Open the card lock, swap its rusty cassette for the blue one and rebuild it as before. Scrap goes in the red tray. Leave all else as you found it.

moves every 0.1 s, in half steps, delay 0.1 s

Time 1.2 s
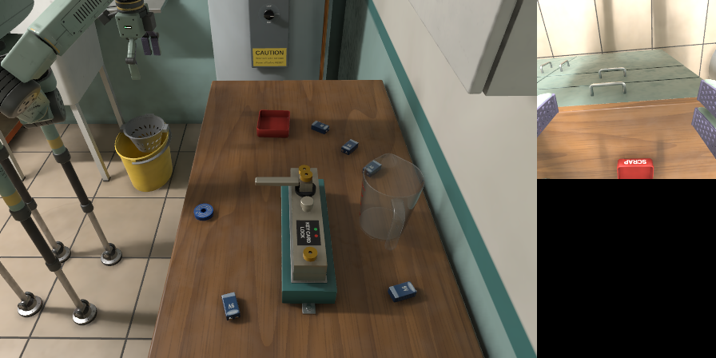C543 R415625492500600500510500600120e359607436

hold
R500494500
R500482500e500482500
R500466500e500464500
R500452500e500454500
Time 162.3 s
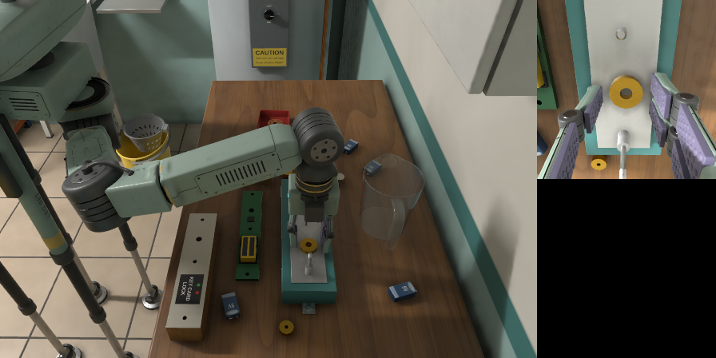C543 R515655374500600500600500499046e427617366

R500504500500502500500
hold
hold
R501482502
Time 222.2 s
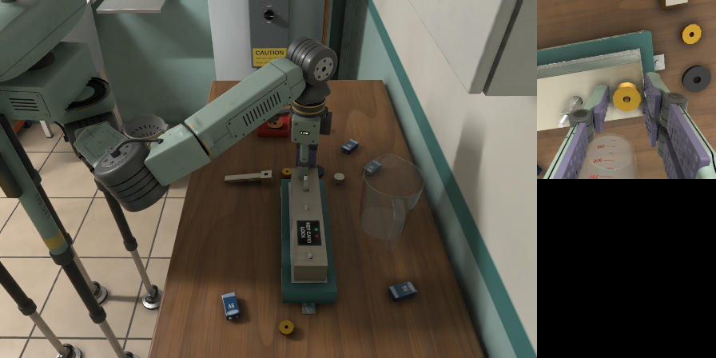C543 R514644415500600500515500599031e439613374

R500500500500556500500
R500500500500594500500
R500500500500610500500
R500500500500614500496e485464507
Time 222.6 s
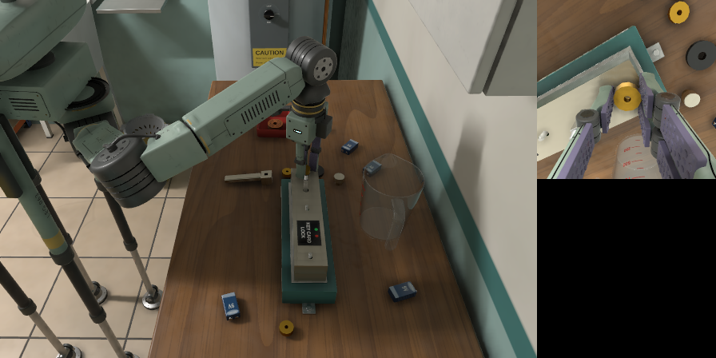C543 R514644415500600500559500581024e438611374

R500500500500612500500
R500500500500612500500
R500500500500616500500
R502500499500614500500e497488505
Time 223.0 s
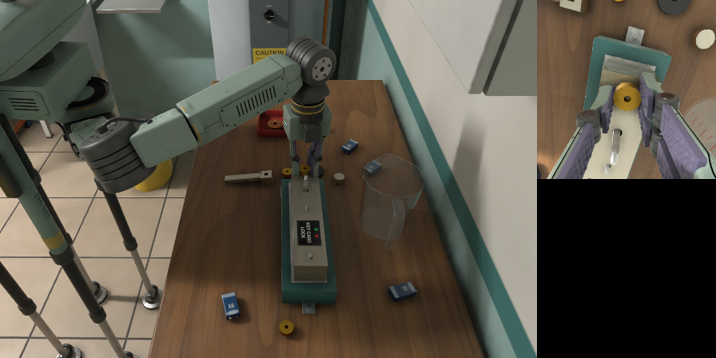C543 R514644415500600500599500511023e435604376

R502500499500612500500e501494504
R502500499500614500500e504506499
R502500499500614500500
R502500499500612500500e503500501
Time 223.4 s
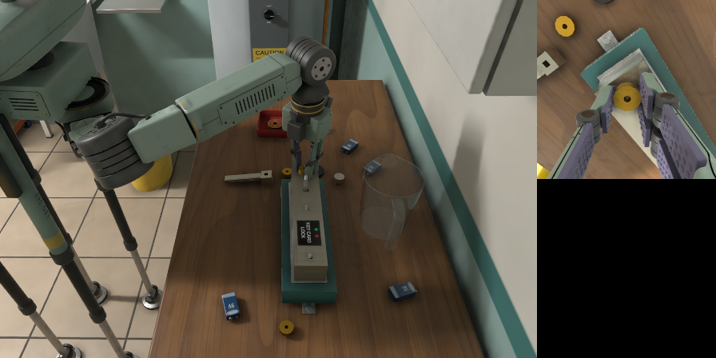C543 R514644415500600500575500434023e434602376

R501500497500614500500e504502501
R501500497500614500500e501498502
R501500497500614500500e500500500
R501500497500614500500e500500500
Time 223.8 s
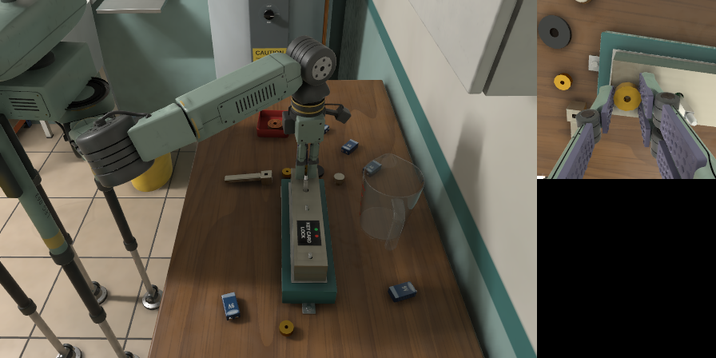C543 R514645415500600500501500400023e434602377

R499500498500612500500e502502499
R499500498500614500500
R499500498500614500500e502502499
R499500498500612500500e502504499
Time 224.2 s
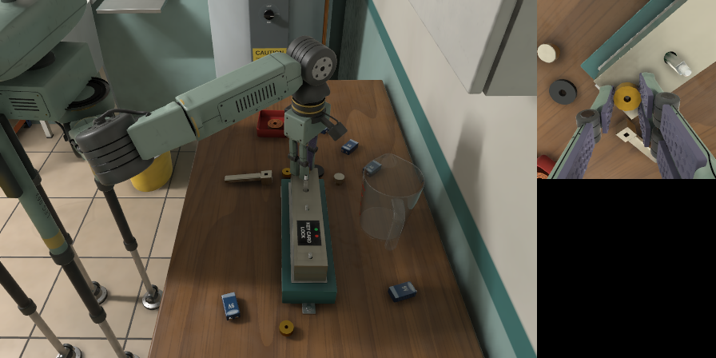C543 R514645415500600500427500432023e434601377

R499500498500614500500e503508497
R499500498500612500500
R499500498500614500500e500500500
R497500499500610500500e502504499
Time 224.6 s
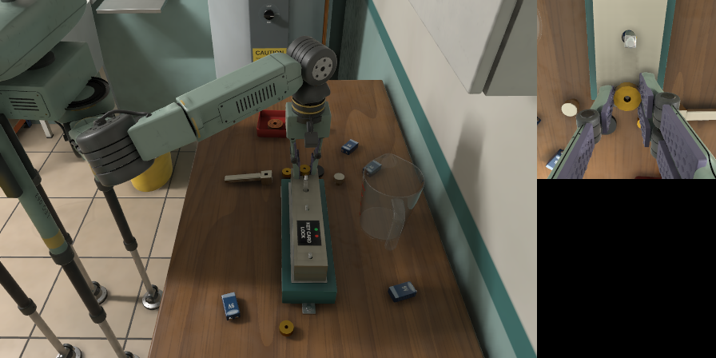C543 R514645415500600500400500508023e434601377

R497500499500592500500
R497500499500572500500
R498500501501540502500
hold
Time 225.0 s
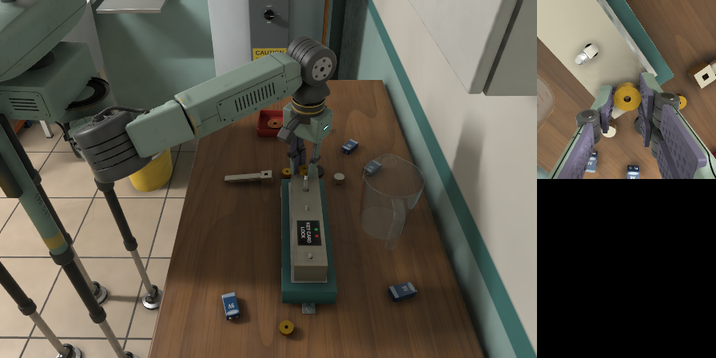C543 R514645415500600500423500564023e434600377

hold
R498500501500486500510
R498500501500468500500
R498500501500434500500
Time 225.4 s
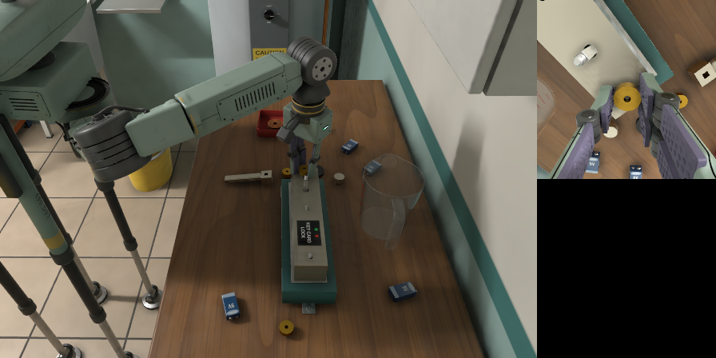C543 R514645415500600500421500561025e434600377

R500500500500404500500
R500500500500390500500
R500500500500386500500e519536492
R500500500498388501500
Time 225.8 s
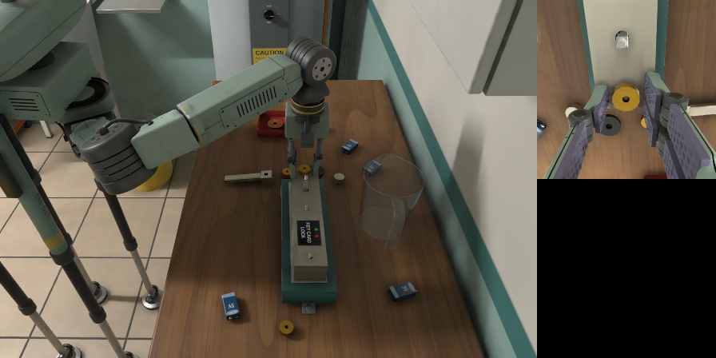C543 R514644415500600500400500496034e435604376

R502500499498386501500
R500500500500388500500
R500502500500388500500e501508497
R500500500500388500500
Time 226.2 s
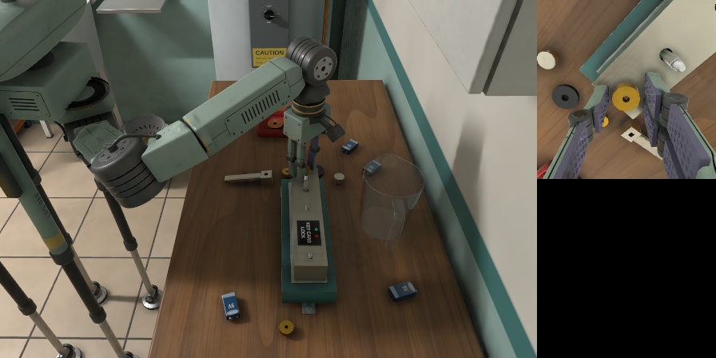C543 R514645415500600500436500423034e438611375

R500500500500390500500e502502499
R500500500500390500500e496492501
R500500500500388500500
R500500500500388500500e501496502
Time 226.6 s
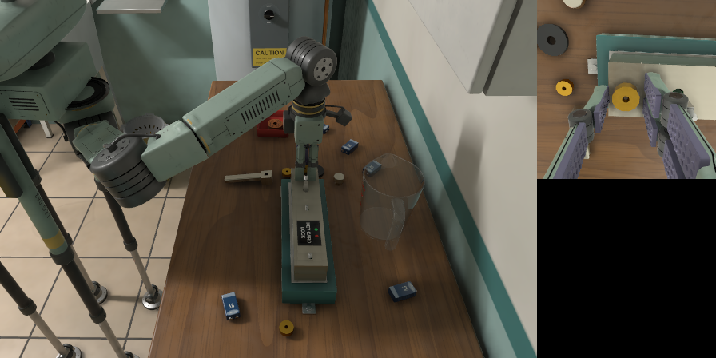C543 R514645415500600500512500401034e438611374

R500500500500386500500e498494501
R500500500500388500500
R500500500500388500500e498498501
R500500500500386500500
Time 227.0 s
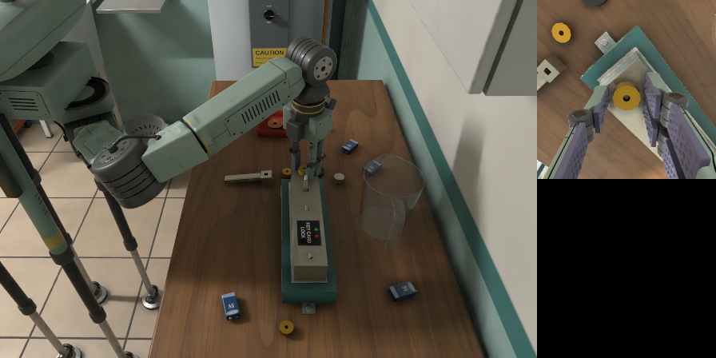C543 R514645415500600500582500443034e438611374

R500498500499390498500e499504498
R500500500500388500500e498494501
R500502500500388500500
R500500500500388500500e500500500
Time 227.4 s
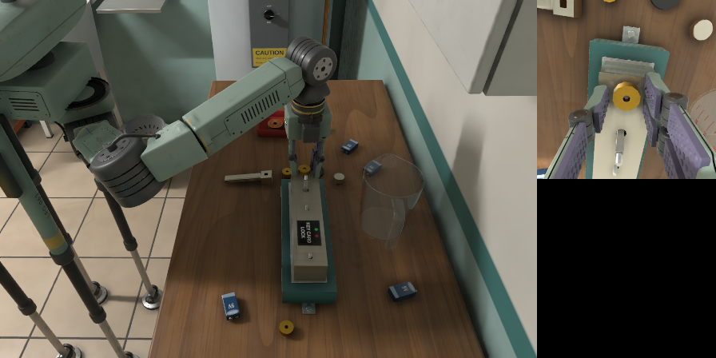C543 R514645415500600500598500522034e438611374

R500500500500388500500e498494501
R500500500500388500500
R500500500500392500500e498496501
R500500500500410500500
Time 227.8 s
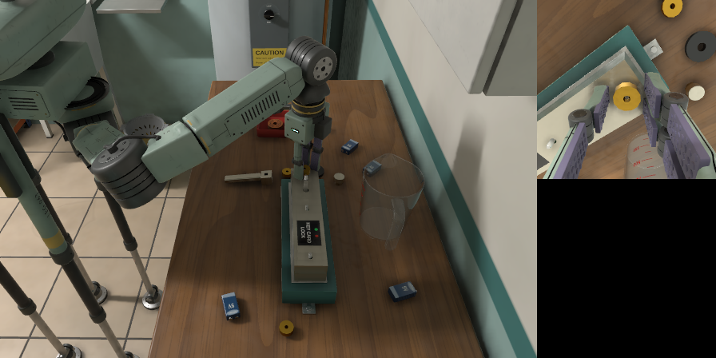C543 R514645415500600501551500586034e438611374

R499498498500436500466e498498501
R500500500500470500500
R500500500500508500500
R500500500500556500500
